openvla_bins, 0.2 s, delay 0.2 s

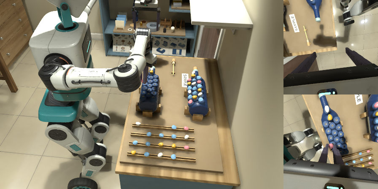R 5 -76 1241, 0 72 69, 83 39 -41, 19. L 27 -414 1489, 0 72 70, -99 -7 8, 128. Base. Camera 988, 0 -72 -69

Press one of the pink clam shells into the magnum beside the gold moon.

130 118 146 128 132 132 1 128 128 128 128 128 128 255 128 128 128
